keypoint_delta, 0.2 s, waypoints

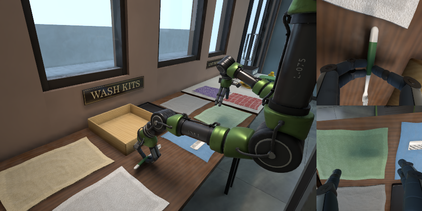R 412 392 997, 0 100 0, -64 0 -77, 126, tips 0 -75 146, 12 74 147, -12 74 147. L -32 529 603, -2 100 1, -84 -3 54, 8, tips 0 13 128, 12 -12 130, -12 -12 130. Base. Camera 546, 2 41 91, 100 -4 0

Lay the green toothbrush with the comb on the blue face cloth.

R500499500501500500499501501 L503498503506500496498500500t500498499i500500500m500502499 B500500500
